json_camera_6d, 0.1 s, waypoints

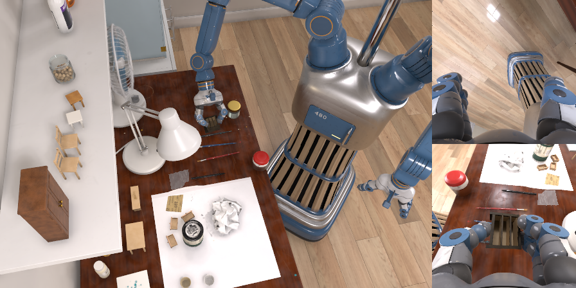R -16 -93 1455, 16 97 19, -97 20 -17, 36, tips 0 -29 115, 15 28 117, -16 31 117. L 527 170 1197, -3 54 84, -83 -48 28, 115, tips 0 72 116, 15 -71 117, -15 -71 117. Camera 1292, 3 -54 -84
{"right": {"position": [-0.016, -0.093, 1.455], "rotation": [0.198, 0.158, -0.967, -0.966, 0.197, -0.166], "gripper": 0.036, "thumb": [0.000, -0.029, 0.115], "index": [0.015, 0.028, 0.117], "middle": [-0.016, 0.031, 0.117]}, "left": {"position": [0.527, 0.170, 1.197], "rotation": [-0.552, 0.691, -0.466, -0.833, -0.477, 0.280], "gripper": 0.115, "thumb": [0.000, 0.072, 0.116], "index": [0.015, -0.071, 0.117], "middle": [-0.015, -0.071, 0.117]}}

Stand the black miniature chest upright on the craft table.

{"right": {"position": [-0.023, -0.143, 1.488], "rotation": [0.202, 0.156, -0.967, -0.963, 0.210, -0.167], "gripper": 0.022, "thumb": [0.000, -0.025, 0.114], "index": [0.015, 0.025, 0.116], "middle": [-0.015, 0.025, 0.116]}, "left": {"position": [0.528, 0.170, 1.197], "rotation": [-0.552, 0.691, -0.467, -0.833, -0.477, 0.281], "gripper": 0.115, "thumb": [0.000, 0.072, 0.116], "index": [0.015, -0.071, 0.117], "middle": [-0.015, -0.071, 0.117]}}
